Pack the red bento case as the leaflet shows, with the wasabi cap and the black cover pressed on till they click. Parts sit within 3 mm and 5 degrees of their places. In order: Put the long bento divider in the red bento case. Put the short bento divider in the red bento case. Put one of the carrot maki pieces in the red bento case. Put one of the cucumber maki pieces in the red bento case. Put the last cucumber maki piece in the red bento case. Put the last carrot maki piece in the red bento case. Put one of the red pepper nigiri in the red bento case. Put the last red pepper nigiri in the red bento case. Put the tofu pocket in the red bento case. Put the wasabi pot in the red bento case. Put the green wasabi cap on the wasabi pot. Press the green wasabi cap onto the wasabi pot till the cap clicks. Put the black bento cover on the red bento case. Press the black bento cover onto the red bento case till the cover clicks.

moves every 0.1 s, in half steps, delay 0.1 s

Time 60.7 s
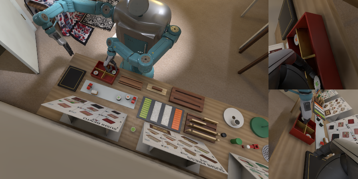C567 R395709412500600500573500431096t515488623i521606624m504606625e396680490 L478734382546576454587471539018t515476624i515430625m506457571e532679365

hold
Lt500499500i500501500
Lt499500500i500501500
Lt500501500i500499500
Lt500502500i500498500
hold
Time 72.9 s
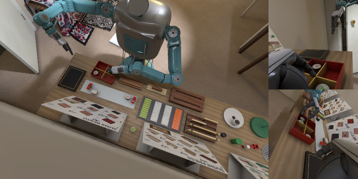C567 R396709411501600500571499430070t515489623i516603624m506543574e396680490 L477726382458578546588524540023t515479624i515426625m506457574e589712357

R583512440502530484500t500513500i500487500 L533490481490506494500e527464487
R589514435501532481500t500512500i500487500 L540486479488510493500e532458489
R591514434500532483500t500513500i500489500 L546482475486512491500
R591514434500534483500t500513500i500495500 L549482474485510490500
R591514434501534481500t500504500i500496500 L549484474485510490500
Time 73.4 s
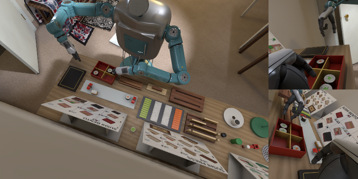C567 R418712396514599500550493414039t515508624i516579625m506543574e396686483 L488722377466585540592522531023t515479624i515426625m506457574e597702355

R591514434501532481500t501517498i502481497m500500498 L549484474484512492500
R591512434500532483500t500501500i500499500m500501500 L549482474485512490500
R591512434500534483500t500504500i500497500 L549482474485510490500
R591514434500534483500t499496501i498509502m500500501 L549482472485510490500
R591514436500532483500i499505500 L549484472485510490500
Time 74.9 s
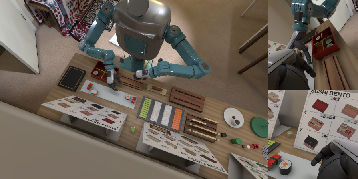C567 R492723344549583474459496409028t515517625i515576625m506544574e429717423 L527710355496600505600504497023t515479624i515426625m506457574e621683360

R551510466501518492500 L521494489493504495500
R524506481500510496500 L511496494495502496500
hold
R500502500 L500498500
hold
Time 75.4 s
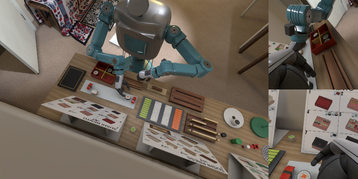C567 R504724336551579468447500415028t515517625i515576625m506544574e441718416 L532709353500600500600500494023t515479624i515426625m506457574e623681361

R501504498
R504516489502500501500
R510526480
R512532479
R509532482
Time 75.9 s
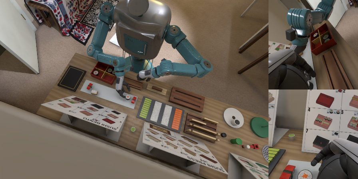C567 R505727334551580468447500415028t515517625i515576625m506544574e443719415 L532709353500600500600500494023t515479624i515426625m506457574e623681361

R504528489
R502522494
R502514501
hold
R500500500
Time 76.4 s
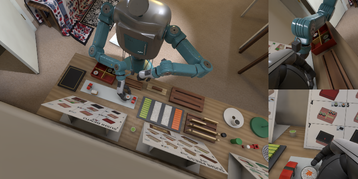C567 R506734331551580468447500415028t515517625i515576625m506544574e445721416 L532709353500600500600500494023t515479624i515426625m506457574e623681361

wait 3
Rt500507500i500495500
hold
hold
Rt500505500i500495500
Rt500500499i500495500
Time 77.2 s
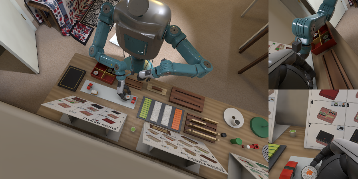C567 R506734331551580468447500415020t515523625i515572625m506543574e445721416 L532709353500600500600500494023t515479624i515426625m506457574e623681361

Rt500502500i500498500m500500499
R500492500t500502499m500500498
R500476500
R497456501497494501500t500504499i500498499m500500498
R495438502495484502500e476468489
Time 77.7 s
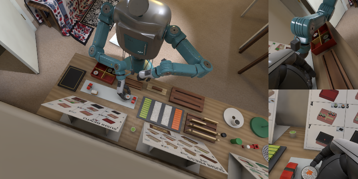C567 R506732331551580468447500415019t515524624i515571626m506543573e445720415 L532709353500600500600500494023t515479624i515426625m506457574e623681361

R477440515493474502500
R454462536491468501500
R432486555491466501500
R423498563491466501500
R422500564491468501500
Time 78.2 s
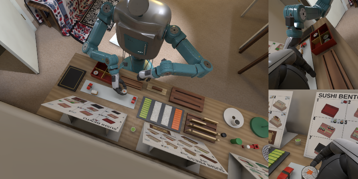C567 R498720338556579475467493406018t515524624i515571625m506543571e431716421 L532709353500600500600500494023t515479624i515426625m506457574e623681362

R421504566492468499500
R419504566492468499500e419476593
R419504566491466501500
R419504566493466502500
R421504566493468502500
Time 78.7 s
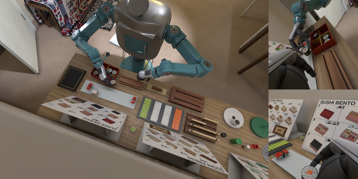C567 R477721356561578486496485401018t515525624i515571625m506543571e410713444 L532709353500600500600500494023t515479624i515426625m506457574e623681362

R420504564491468501500
R420504564492468499500
R429502556494470500500
R447502544496476500500
R468502527496486500500
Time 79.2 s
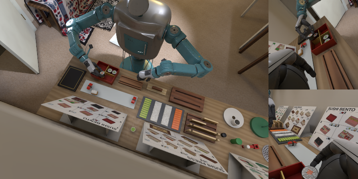C567 R457721373563578497523477405017t515525624i515571625m506543571e401706464 L532709353500600500600500494023t515479624i515426625m506457574e623681362

R485502511498494499500
hold
hold
hold
hold
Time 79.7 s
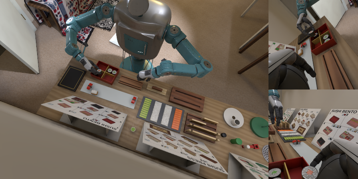C567 R453722376563577500530476408017t515525624i515571625m506543571e400706467 L532709353500600500600500494023t515479624i515426625m506457574e623681362

R500514500502500501500
R502526501
R502534501
R500536500
R500536500
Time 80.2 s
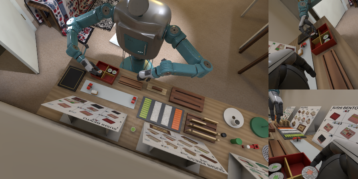C567 R453727376563578500530476407017t515525624i515571625m506543571e401707467 L532709353500600500600500494023t515479624i515426625m506457574e623681361

R500532500
R502524501
R502516501
R500508500
hold
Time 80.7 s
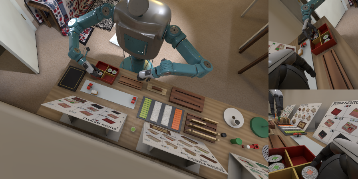C567 R453734376563578500530476407017t515525624i515571625m506543571e402710468 L532709353500600500600500494023t515479624i515426625m506457574e623681361

hold
Rt500501500
Ri500499500
Rt500499500i500501500
Rt500499500i500502500
Rt500498500
Rt500499500
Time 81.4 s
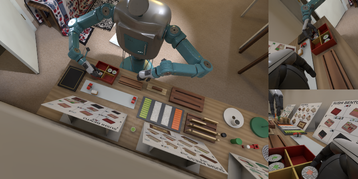C567 R453734376563578500530476407019t515524624i515572625m506543571e402710468 L532709353500600500600500494023t515479624i515426625m506457574e623681361

hold
Ri500501500
R500498500
R500488500
R499476502i500501500
R494470504
R487470506t500498500i500499500m500500501
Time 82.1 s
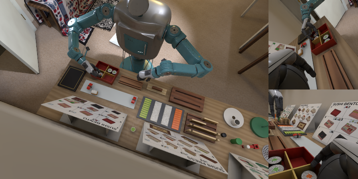C567 R453731376563578500530476407020t515523624i515573625m506543571e402709468 L532709353500600500600500494023t515479624i515426625m506457574e623681361

R481478506i500499500m500500502
R478488507
R485496505t501498500i500500501m500500502
hold
hold
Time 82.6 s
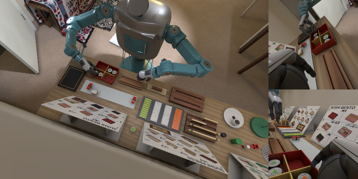C567 R449726378563578500530476407022t515521624i515573625m506543573e401707470 L532709353500600500600500494023t515479624i515426625m506457574e623681361

R500500500
R499500497499498502500t500502500i500498499
R492498486496488511500i500496499
R485496473492478521500i500498499
R481496465491472524500i500498500
R482496463491472524500m500500499
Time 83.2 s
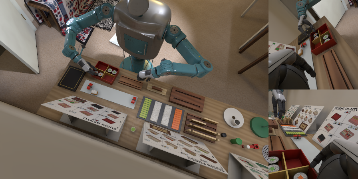C567 R447726375557582503539476411020t515522624i515570625m506543574e401707464 L532709353500600500600500494023t515479624i515426625m506457574e623681362

R484496464490472526500m500500498
R484496464490472526500t500501500i500499500
R482496463490472526500i500501500m500500501
R483496466490470526500
R483496466489470528500
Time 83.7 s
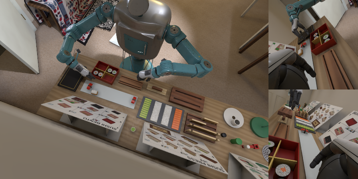C567 R441726366536593507565481427019t515523624i515570625m506543572e404705446 L532709353500600500600500494023t515479624i515426625m506457574e623681361

R483496466489472528500
R483496466488472525500
R483496466488472525500
R483496466490474526500
R485498471491476522500
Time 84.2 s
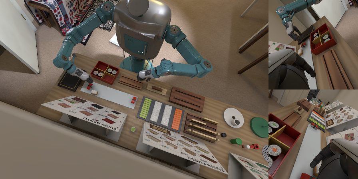C567 R436725356511599503586492449019t516523624i515571625m506543574e409698432 L532709353500600500600500494023t515479624i515426625m506457574e623681361

R492498482495486513500
R496500494498496506500
hold
hold
R508514497
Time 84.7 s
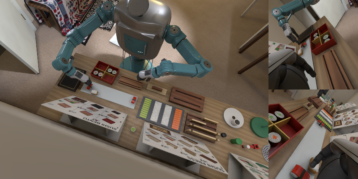C567 R433725352500600500591500459019t516523624i515571625m506543574e412695427 L532709353500600500600500494023t515479624i515426625m506457574e623681361

R513528494
R513534494
R508530495
R505526498
R503520499
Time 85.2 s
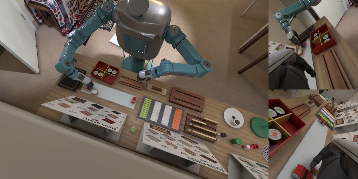C567 R436731351500600500591500459019t516523624i515571625m506543574e413698427 L532709353500600500600500494023t515479624i515426625m506457574e623681361

R501512498
Re497494501
hold
hold
Rt500502500i500498500
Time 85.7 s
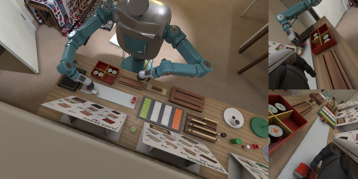C567 R436734351500600500591500459019t516523624i515571625m506543574e413698427 L532709353500600500600500494023t515479624i515426625m506457574e623681362

Rt500504500i500496500
hold
Rt500504500i500496500
Rt500504500i500496500
Ri500496500
Rt499503500i500495500
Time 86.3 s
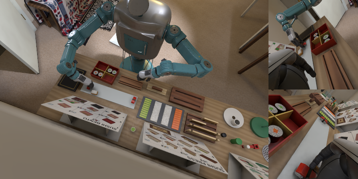C567 R436734351500600500591500459012t516528624i515566625m506543574e413698427 L532709353500600500600500494023t515479624i515426625m506457574e623681362

Rt499500500i500499500
R500498500m500500499
R500486500t500501499m500500498
R500468500502500501500t500504499i500497499
R501448503502500505500
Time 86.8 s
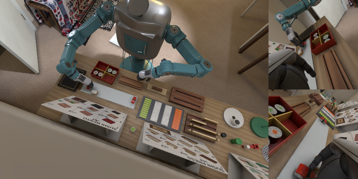C567 R436732351500600500591500459011t515528624i515565626m506543573e413698427 L532709353500600500600500494023t515479624i515426625m506457574e623681362

R505440508505500510500m500500499
R519452535506500513500t501502500
R531472563507498515500
R539490583507498515500
R541500588508500514500
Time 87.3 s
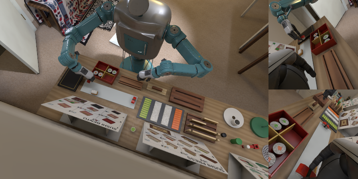C567 R440720360489599504591512459010t516529624i515564625m506543572e410693429 L532709353500600500600500494023t515479624i515426625m506457574e623681362

R543506589508500512500
R543506589508500512500e476498540
R543504589510498514500
R540504586508498514500 L500500500
R532504568507500509500
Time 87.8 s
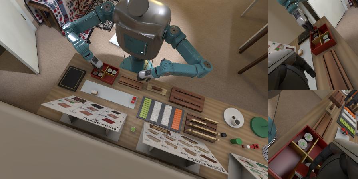C567 R450721384475596510588526461010t516529624i515564625m506543572e403694440 L532709353500600500600500494023t515479624i515426625m506457574e623682361

R522504549506500507500
R512502526
hold
hold
hold
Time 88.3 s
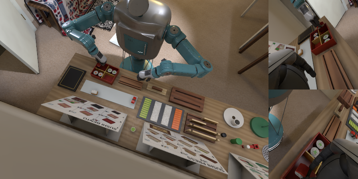C567 R454722393471595512587531462010t516529624i515564625m506543572e402694443 L532709353500600500600500494023t515479624i515426625m506457574e623682361

hold
hold
R503500499
hold
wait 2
R500514500
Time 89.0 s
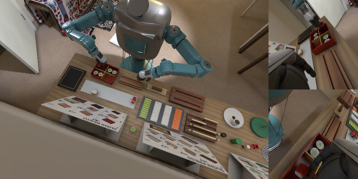C567 R454722393471595513587531462010t516529624i515564625m506543572e402694443 L532709353500600500600500494023t515479624i515426625m506457574e623682361

R500528500498502499500
R500536500
R500538500
R500536500
R498532499
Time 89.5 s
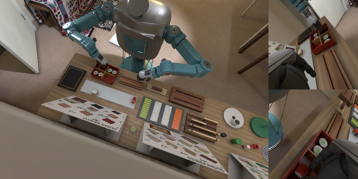C567 R454729393472595512587531461010t516529624i515564625m506543572e402697445 L532709353500600500600500494023t515479624i515426625m506457574e623682361

R496524500
R497516503
R497508501
Rt499502500
R500500500
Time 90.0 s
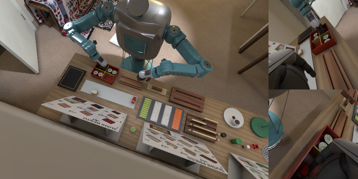C567 R454734393472595512587531461010t516529624i515564625m506543572e402699447 L532709353500600500600500494023t515479624i515426625m506457574e623682361

hold
Ri500499500
Rt500501500
Rt500499500i500501500
Rt500498500i500501500
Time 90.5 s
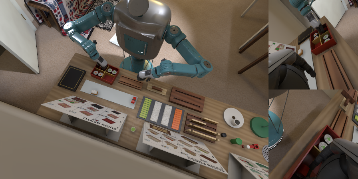C567 R454734393472595512587531461010t515529625i515564625m506543572e402699447 L532709353500600500600500494023t515479624i515426625m506457574e623682361

Rt500498500i500503500
Rt500498500
hold
hold
hold
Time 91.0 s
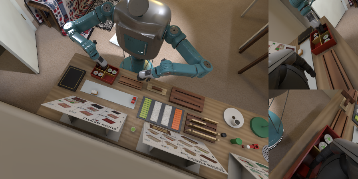C567 R454734393472595512587531461014t515526625i515567625m506543572e402699447 L532709353500600500600500494023t515479624i515426625m506457574e623682361

hold
R500498500
R501488498
R503476499
R499468502t501499500m500500501
R494466504t500499500i500501500m500500502
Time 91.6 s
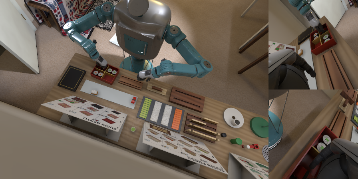C567 R454732393472595512587531461014t515526625i515567625m506543572e402698446 L532709353500600500600500494023t515479624i515426625m506457574e623682361

R487472506
R485480507m500500502
R487488506
hold
hold
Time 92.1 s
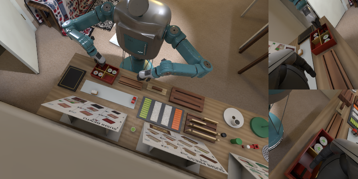C567 R451725394472595512587530461016t515525625i515568625m507543574e401695447 L532709353500600500600500494023t515479624i515426625m506457574e623682361

hold
R476494508499504497500 L494508487500506500500
R446484518496510494500 L487516472500510500500t500498500i500501500m500500499
R418476529494514489500 L483522461500514500500m500499500
R404472534492516486500 L480524456500516500500
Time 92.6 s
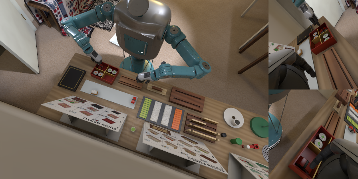C567 R444723396475596511586527456016t515525625i515568625m507543574e399694453 L530711349500600500599500489022t515479624i515427625m506457574e621683360

R394470537490518486500 L478528451500518500500i500501500m500500499
R392470536490518486500 L476530446500518500500i500499500m500500501
R392468536492518486500 L475532443500520500500t500499500i500501500m500500499
R394468537492518488500 L475532443497520501500m500500499
R394470537492518488500 L479530449497518501500m500500498e453506484
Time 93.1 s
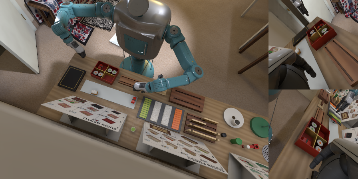C567 R416715406490599506580512441016t515525625i515568625m507543574e395685480 L524719335500600501596500472020t516477624i515427625m506456574e610687355

R398472536492518488500 L482524457498514499500
R418476531494514489500 L485518462498512499500m500500502
R440484522495510492500 L487516472500510500500t500499500i500501500m500500501
R469492509497506497500 L494508483m499500500
Lm500500498
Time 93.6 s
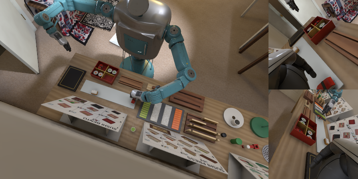C567 R395709413500600500572500431016t515525625i515568625m507543574e397678492 L520724325500600501592501460019t516477624i516428625m506456573e599689352

R500500500 L500500500t500501500m500500501
Lt500499500m500500501
Lt499501500m500500502
R502500501
L497506501
L490520505498502499500
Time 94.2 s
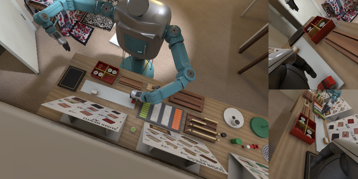C567 R395709413500600500572500431016t515525625i515568625m507543574e397677492 L520724325500600500592500460019t515477624i516429625m506457574e598689351

L487530506
L490532505
L495528502
L497522501
L498516499
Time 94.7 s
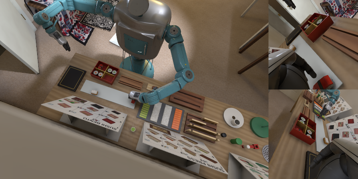C567 R395709413500600500572500431016t515525625i515568625m507543574e397677492 L518731326500600500591500460019t515477624i516429625m506457574e597692352

hold
hold
hold
Lt500496500i499504500
hold
Lt500496500i500504500
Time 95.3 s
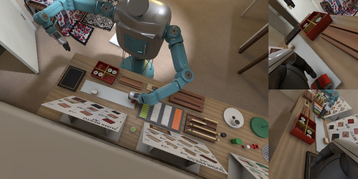C567 R395709413500600500572500431016t515525625i515568625m507543574e397677492 L518733326500600500592500460017t515476624i515430625m506457574e597693352

Lt500496500i500504500
Li500504500
Lt500497500i500504500
Lt500499500i500499500
Li500501500m500500499
L500492500m500500498
L500476500t500498500i500503500
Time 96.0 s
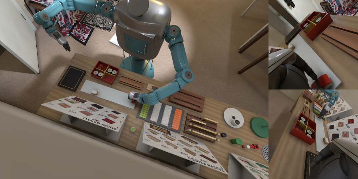C567 R395709413500600500572500431016t515525625i515568625m507543574e397677492 L518733326500600500592500460011t515471624i515434625m506456574e597693352

L497454503499500497500m500500498
L492434510498500495500
L474440529498500495500t500499500i500502500m500500502e485464490
L449468555498500493500t500496500i501505500
L433490575497500492500
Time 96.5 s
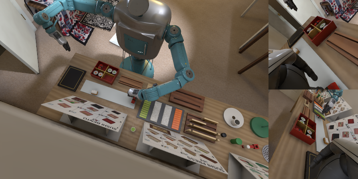C567 R395709413500600500572500431016t515525625i515568625m507543574e397677492 L515721328503600498592497460008t515470624i515437626m506457572e595687350

L441498565496500494500t500495500i501506500
L470500534499500497500t500496500i500505500
Lt500496500i500505500
L500500500t499496500i500506500
Lt500496500i501505500
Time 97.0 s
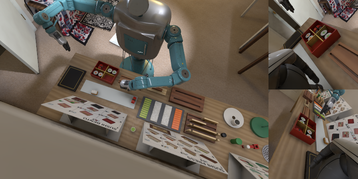C567 R395709413500600500572500431016t515525625i515568625m507543574e397677492 L505720340507600496591492460000t515464624i516444626m506457574e588686349

L500500500t500499500i501502500
L507502492t500507500i499491499
L518506481501500503500t500513500i498485500
L527508474t500515500i498483500
L530510471503500503500i499488500
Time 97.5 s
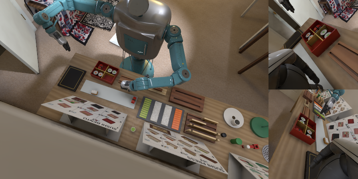C567 R395709413500600500572500431016t515525625i515568625m507543574e397677492 L506720338506600497591493460002t515466625i516441625m506456574e589687349

L534510466502500505500
L539510459502500505500
L538510461502500505500
L534510468
L527508474501500503500
